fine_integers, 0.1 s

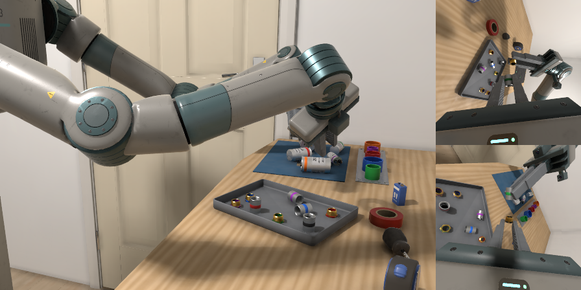R 809 12 144, 10 76 -64, 67 43 61, 21. L 750 74 165, 10 -87 -48, 24 -45 86, 22. Camera 750 -861 376, -18 95 -27, 98 19 0
80929,1184,14366,-10179,-24632,-12039,2121,75012,7377,16532,20480,3204,-442,2173

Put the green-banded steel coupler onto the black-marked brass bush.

80938,1170,14355,-10171,-24618,-12049,37,76981,5583,16587,19344,3716,-1422,0
